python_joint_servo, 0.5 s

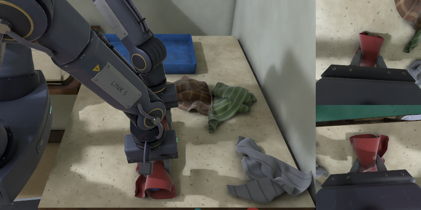R joints 7 39 6 112 -36 24 -58, 457 -178 26, 14 16 -98, -99 9 -13, 41. L joints -37 58 -14 92 -16 35 -51, 483 -23 33, 13 -1 -99, 99 -5 13, 39. Torso joints 490. Base. Camera 398 -712 611, 9 80 -59, 99 -11 0
right.servo_j([0.129, 0.684, 0.106, 1.954, -0.625, 0.425, -1.010])
right.gripper.move(0.041)
left.servo_j([-0.651, 1.004, -0.240, 1.613, -0.278, 0.607, -0.898])
left.gripper.move(0.039)
torso.move(0.490)
base.move(0.000, 0.000, 0.000)

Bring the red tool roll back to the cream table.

right.servo_j([0.125, 0.683, 0.103, 1.955, -0.623, 0.424, -1.001])
right.gripper.move(0.035)
left.servo_j([-0.651, 1.003, -0.240, 1.612, -0.279, 0.609, -0.898])
left.gripper.move(0.033)
